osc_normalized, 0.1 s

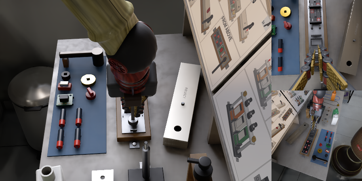R 547 -272 77, 22 31 -93, 82 -57 0, 7. Camera 219 -725 707, 42 56 -72, 79 -62 -2

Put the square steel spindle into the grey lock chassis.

[0.001, 0.000, -0.015, 0.000, 0.000, 0.000, 1.00]
